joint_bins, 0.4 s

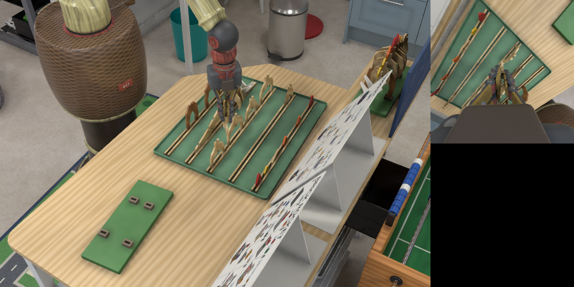R joints -5 28 29 80 0 42 36, 660 59 176, 0 0 -100, -51 -86 0, 5. Torso joints 294. Base. Camera 1472 -710 1171, -53 47 -71, 69 72 -3

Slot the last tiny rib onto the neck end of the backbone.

134 114 134 144 128 120 65 0 128 128 128 128
